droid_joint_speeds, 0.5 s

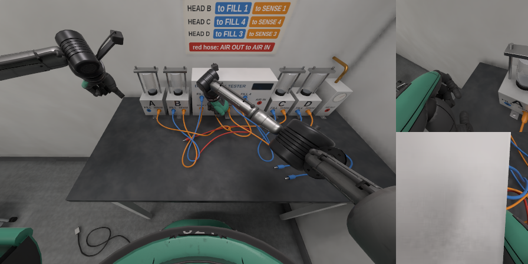R joints 62 8 -58 61 26 -99 145, 615 -80 889, 35 28 -90, -12 -93 -34, 0, tips 13 36 105, 19 57 108, 7 45 62, -11 43 56, -22 42 51. L joints 107 65 -103 114 55 -83 111, 530 297 1048, 21 -16 -96, -58 -82 0, 14, tips 17 -27 106, 17 -67 107, 7 -44 74, -10 -40 66, -21 -39 60. Torso joints 301. Base. Head 0 47. Camera 107 -1 1351, 63 0 -78, 0 -100 0

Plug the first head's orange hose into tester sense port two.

[-0.04, 0.05, 0.01, 0.13, 0.00, -0.05, 0.03, 1.00, -0.002, -0.004, 0.003, -0.002, 0.004, 0.004, 0.000, 0.000, 0.000, 0.000, 0.000, 0.000, 0.000, 0.000, 0.000, 0.00, 0.05, 0.01, 0.05, 0.00, 0.04, -0.05, 0.85, 0.000, 0.000, 0.000, 0.000, 0.000, 0.000, 0.000, 0.000, 0.000, 0.000, 0.000, 0.000, 0.000, 0.000, 0.000, 0.000, 0.001, 0.000, 0.002, 0.00, 0.00]
